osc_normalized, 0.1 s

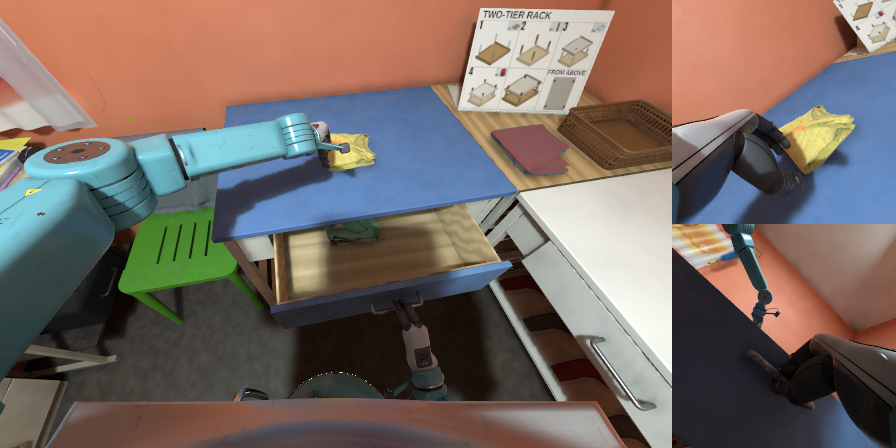R 341 -148 697, 92 18 -34, 34 6 94, 0, tips 16 42 123, 21 49 124, 5 44 123. L 694 23 857, 22 -21 -95, -98 -3 -22, 40, tips 15 -19 125, 21 -74 125, 4 -74 125. Base. Head 0 55. Camera 166 0 1290, 57 0 -82, 0 -100 0

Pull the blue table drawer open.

[-0.066, -0.013, 0.000, 0.000, 0.000, 0.000, 1.00, 0.000, 0.000, 0.000, 0.000, 0.000, 0.000, 0.000, 0.000, 0.000, 0.000, 0.000, 0.000, 0.000, 0.000, 0.000, 0.15, 0.000, 0.000, 0.000, 0.000, 0.000, 0.000, 0.000, 0.000, 0.000, 0.000, 0.000, 0.000, 0.000, 0.000]
